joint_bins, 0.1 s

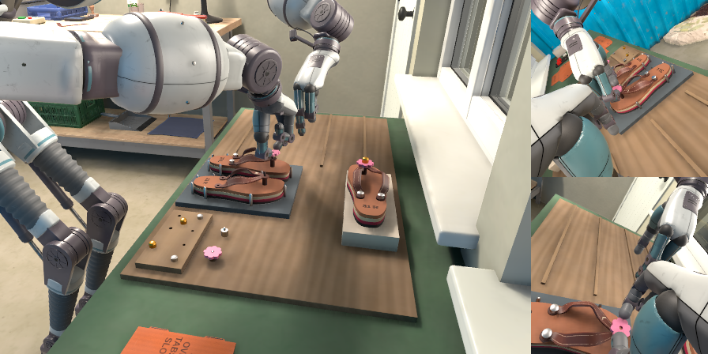R joints 105 48 -90 103 -90 46 161, 704 -88 77, -1 0 -100, 35 94 0, 11, tips 24 35 133, 26 78 136, 9 56 79. L joints 117 38 -102 86 123 -54 -64, 752 67 101, 1 -1 -100, 13 99 -1, 47, tips 21 -12 154, 21 -104 155, 9 -54 93. Torso joints 413. Base. Camera 880 -910 464, -21 86 -47, 97 23 0

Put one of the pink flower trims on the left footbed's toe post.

128 128 128 129 128 128 129 0 128 128 128 128 128 128 128 128 128 128 128 128 128 128 128 128 102 128 128 128 128 128 128 128 128 128 128 128 128 128
